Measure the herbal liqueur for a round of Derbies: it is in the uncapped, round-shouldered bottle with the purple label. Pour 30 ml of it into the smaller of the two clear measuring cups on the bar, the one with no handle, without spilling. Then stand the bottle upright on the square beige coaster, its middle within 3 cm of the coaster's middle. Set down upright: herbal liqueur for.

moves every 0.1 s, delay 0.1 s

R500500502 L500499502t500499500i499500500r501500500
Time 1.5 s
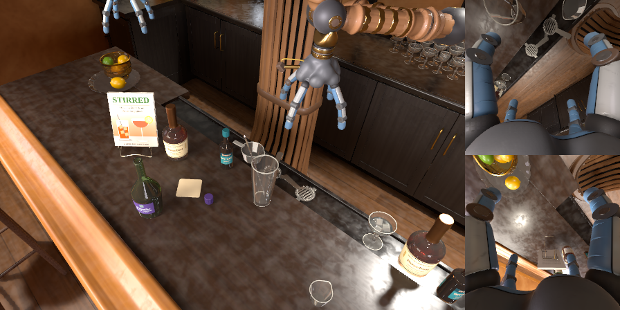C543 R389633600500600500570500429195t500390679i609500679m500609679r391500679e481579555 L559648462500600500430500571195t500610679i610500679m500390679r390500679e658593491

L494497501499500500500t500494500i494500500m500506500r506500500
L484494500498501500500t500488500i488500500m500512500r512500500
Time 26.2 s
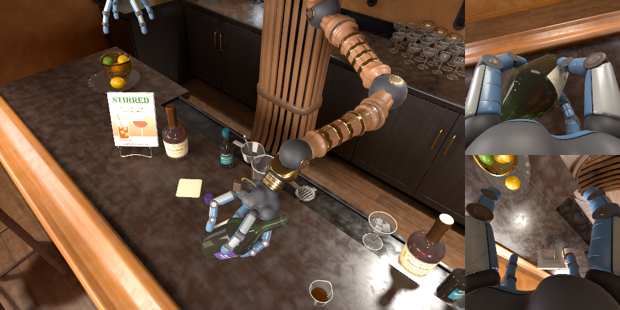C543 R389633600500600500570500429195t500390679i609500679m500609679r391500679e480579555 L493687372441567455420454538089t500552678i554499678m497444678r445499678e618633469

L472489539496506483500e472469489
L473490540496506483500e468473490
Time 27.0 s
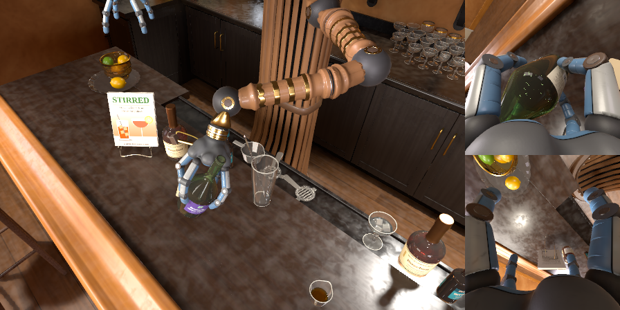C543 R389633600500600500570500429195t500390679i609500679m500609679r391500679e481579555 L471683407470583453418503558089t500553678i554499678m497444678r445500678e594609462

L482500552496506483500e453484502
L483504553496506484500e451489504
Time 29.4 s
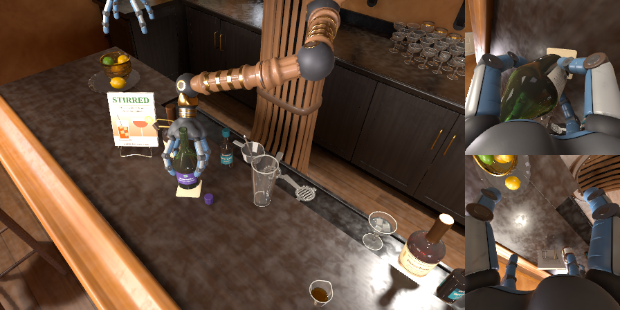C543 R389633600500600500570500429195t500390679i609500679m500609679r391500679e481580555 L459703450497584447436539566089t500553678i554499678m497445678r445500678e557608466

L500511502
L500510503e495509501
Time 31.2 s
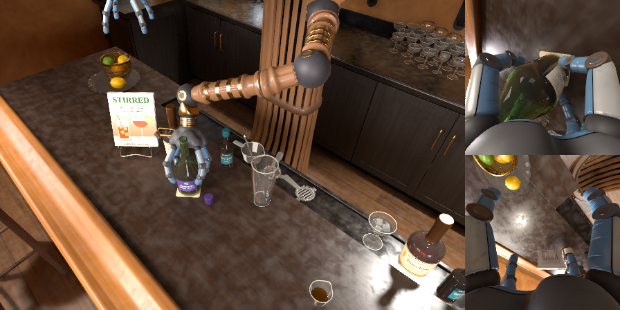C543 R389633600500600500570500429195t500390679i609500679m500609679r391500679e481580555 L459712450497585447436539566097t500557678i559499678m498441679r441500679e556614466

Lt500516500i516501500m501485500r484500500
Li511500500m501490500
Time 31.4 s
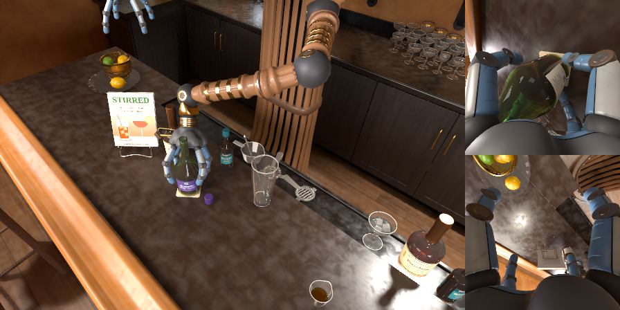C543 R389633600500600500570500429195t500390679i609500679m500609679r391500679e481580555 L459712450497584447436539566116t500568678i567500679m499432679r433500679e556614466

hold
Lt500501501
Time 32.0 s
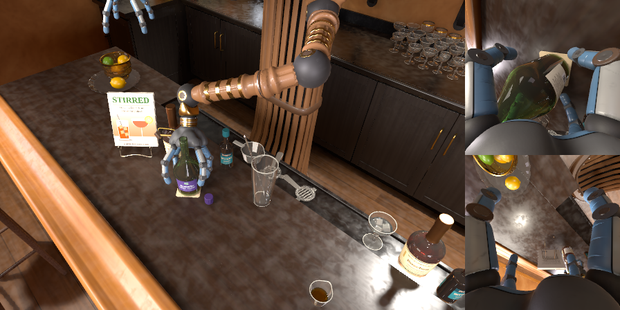C543 R389633600500600500570500429195t500390679i609500679m500609679r391500679e481580555 L459712450497584446436539566135t500577679i578500679m500423679r422500679e556614466

L500479505e499489500
L500469507e501483500
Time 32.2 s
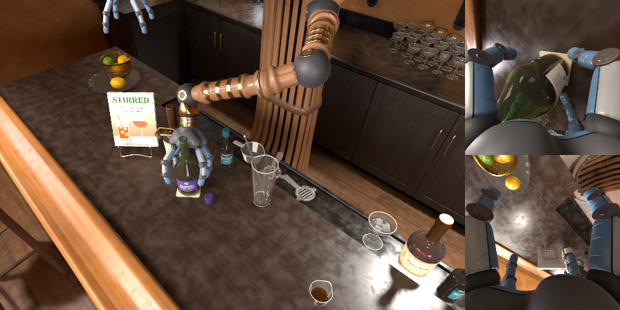C543 R389633600500600500570500429195t500390679i609500679m500609679r391500679e481579555 L459711450497584446436539566135t500577679i578500679m500423679r422500679e556613466

L501462509e502481500
L501452509500500500500e502473501
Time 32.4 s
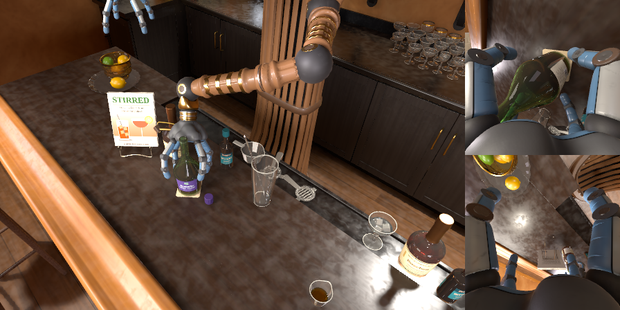C543 R389633600500600500570500429195t500390679i609500679m500609679r391500679e481579555 L459705452496584447436539566135t500577679i578500679m500423679r422500679e557609466

L501449510e501472502
L501448510e501473503
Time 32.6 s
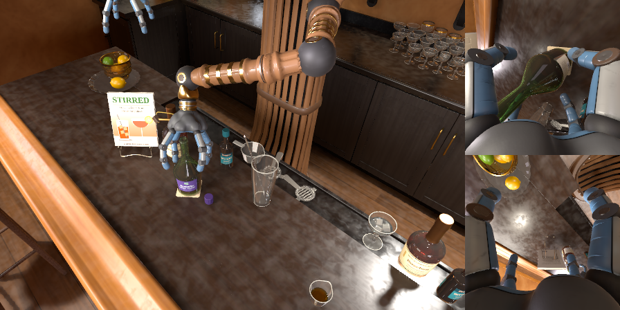C543 R389633600500600500570500429195t500390679i609500679m500609679r391500679e481579555 L459694453496584446436539566135t500577679i578500679m500423679r422500679e558603466

L500448510e500473504
L500448510e499473505
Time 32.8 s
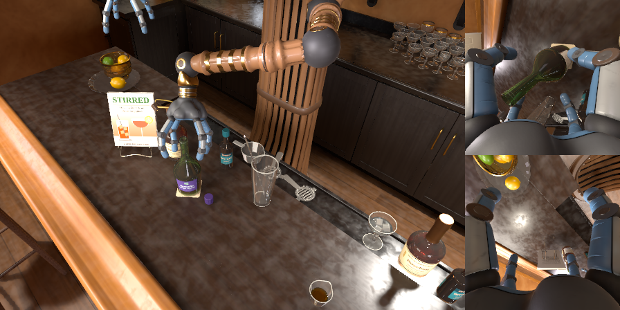C543 R389633600500600500570500429195t500390679i609500679m500609679r391500679e481579555 L459683455496584447436539566135t500577679i578500679m500423679r422500679e559596466

L500447510e500474505
L501449510e500475506
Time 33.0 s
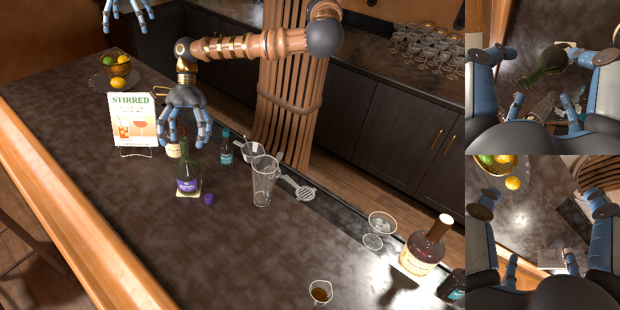C543 R389633600500600500570500429195t500390679i609500679m500609679r391500679e481579555 L459672457496584447436539566135t500577679i578500679m500423679r422500679e560590467

L501453509e500477506
L500461508e498481506
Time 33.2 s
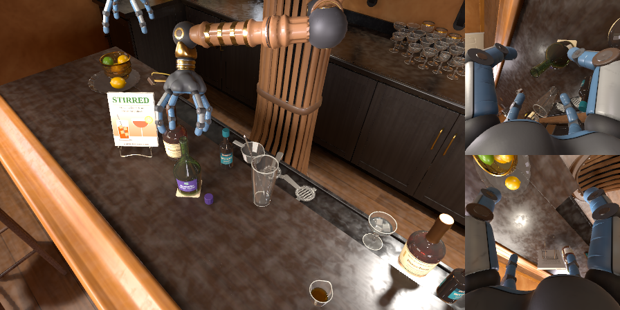C543 R389633600500600500570500429195t500390679i609500679m500609679r391500679e481579555 L459661459496584447436539566135t500577679i578500679m500423679r422500679e562584468

L500470506
L500483504
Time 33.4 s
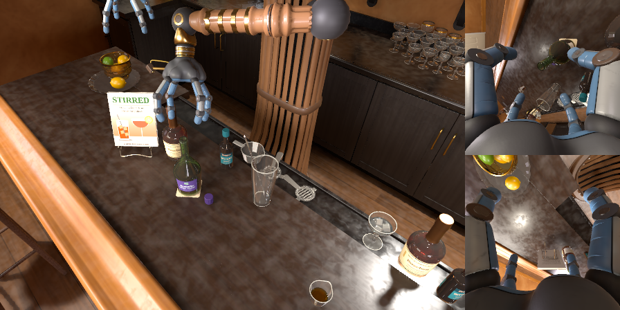C543 R389633600500600500570500429195t500390679i609500679m500609679r391500679e481579555 L459652461496584447436539566135t500577679i578500679m500423679r422500679e562579469

hold
hold
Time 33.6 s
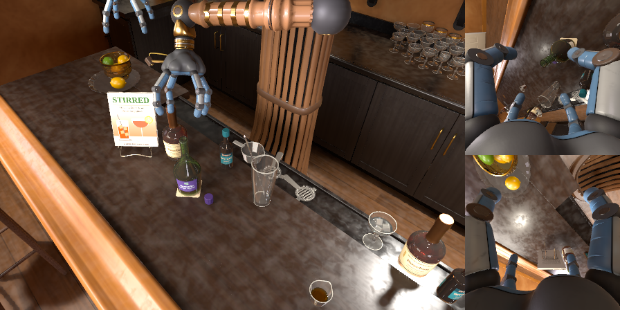C543 R389633600500600500570500429195t500390679i609500679m500609679r391500679e481579555 L459648461496585447436539566135t500577679i578500679m500423679r422500679e562577470

hold
hold
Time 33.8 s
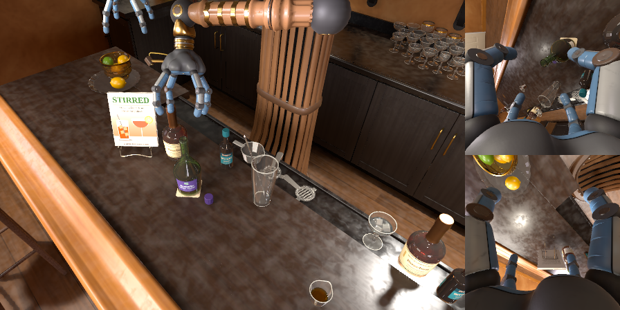C543 R389633600500600500570500429195t500390679i609500679m500609679r391500679e481579555 L459648461496585447436539566135t500577679i578500679m500423679r422500679e562577470

hold
hold
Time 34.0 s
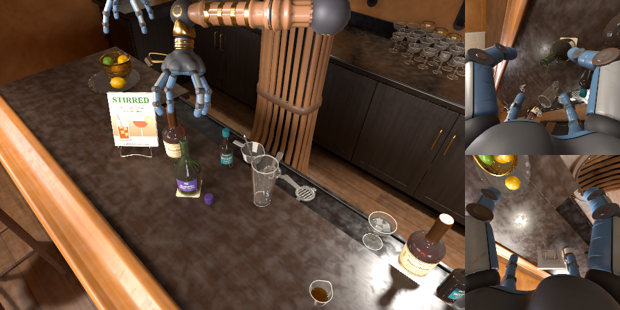C543 R389633600500600500570500429195t500390679i609500679m500609679r391500679e481579555 L459648461496585447436539566135t500577679i578500679m500423679r422500679e562577470

hold
hold
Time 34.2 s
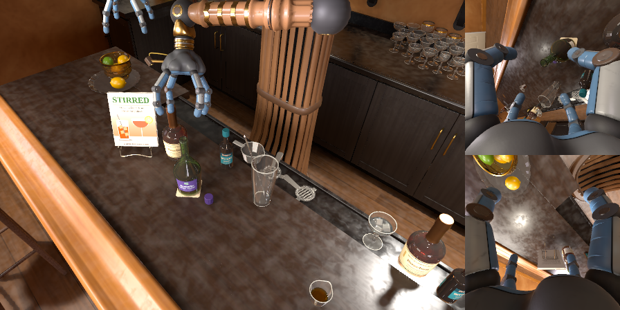C543 R389633600500600500570500429195t500390679i609500679m500609679r391500679e481579555 L459648461496584447436539566135t500577679i578500679m500423679r422500679e562577470

hold
hold
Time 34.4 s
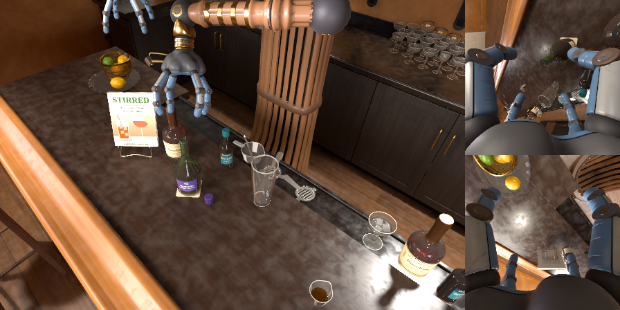C543 R389633600500600500570500429195t500390679i609500679m500609679r391500679e481579555 L459648461496584447436539566135t500577679i578500679m500423679r422500679e562577470

hold
hold
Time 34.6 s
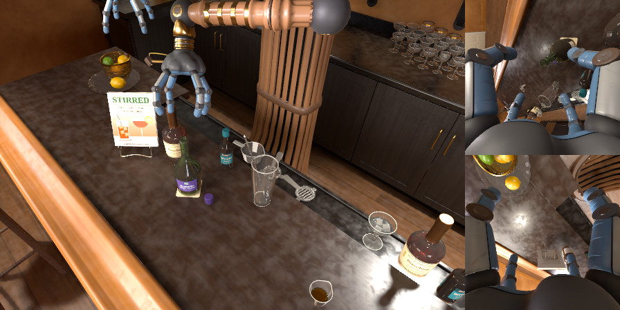C543 R389633600500600500570500429195t500390679i609500679m500609679r391500679e481579555 L459648461496584447436539566135t500577679i578500679m500423679r422500679e562577470

hold
hold
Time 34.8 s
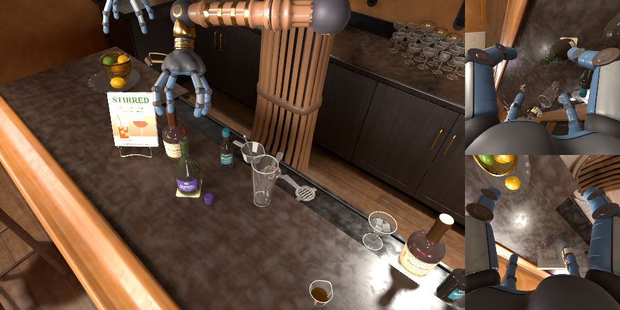C543 R389633600500600500570500429195t500390679i609500679m500609679r391500679e481579555 L459648461496584447436539566135t500577679i578500679m500423679r422500679e562577470

hold
hold
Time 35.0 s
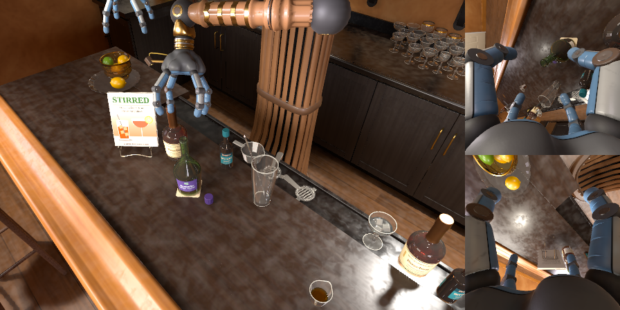C543 R389633600500600500570500429195t500390679i609500679m500609679r391500679e481579555 L459648461496584447436539566135t500577679i578500679m500423679r422500679e562577470

done
